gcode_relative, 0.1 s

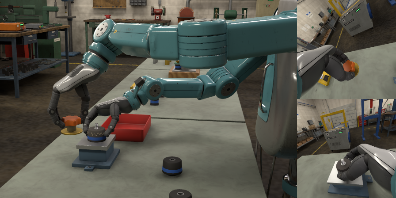R 610 109 87, 12 78 -61, 99 -15 0, 49, tips 15 15 125, 21 80 126, 4 78 126. L 609 313 179, 0 0 -100, -77 -64 0, 37, tips 15 -20 124, 21 -71 125, 4 -71 126. Base. Camera 240 1224 459, 19 -96 -23, -98 -19 1

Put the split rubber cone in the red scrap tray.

T1 G91 G1 X0.0 Y0.0 Z0.0 A0.0 B0.0 C0.0 S33.0
T1 M100 (thumb) 0.5 3.7 -2.2
T1 M100 (index) 0.1 -3.3 -1.9
T1 M100 (middle) 0.0 0.4 -1.3
T2 G91 G1 X0.0 Y0.0 Z0.0 A0.0 B0.0 C0.0 S21.5
